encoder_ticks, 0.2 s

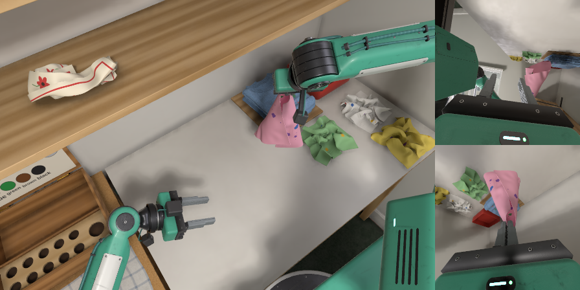R joints 147 29 -111 107 107 -92 98, 525 -142 383, 47 -26 -85, 50 87 1, 3. L joints 66 67 -56 118 145 -67 -63, 439 177 208, -25 -89 -37, 96 -26 -1, 50. Torso joints 473. Base. Camera 134 279 938, 52 -26 -81, -53 -84 -7
3723,2377,790,3261,3269,1000,3157,3,2798,2813,1408,3388,3703,1281,1334,50,473,0,0,2048

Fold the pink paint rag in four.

3721,2356,776,3239,3280,975,3206,0,2798,2813,1408,3388,3703,1281,1334,50,473,0,0,2048
